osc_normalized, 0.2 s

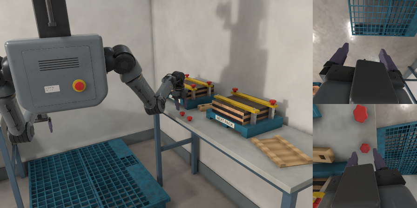R 398 -672 915, 2 -10 -99, -16 98 -11, 48. L 524 214 848, 0 0 -100, 0 -100 0, 94. Base. Camera -1043 -69 1501, 90 -27 -34, -30 -95 -5

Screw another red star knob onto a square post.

[0.000, -0.014, -0.051, 0.060, 0.015, -0.001, -0.02, 0.000, 0.000, 0.000, 0.000, 0.000, 0.000, -1.00, 0.000, 0.000, 0.000]
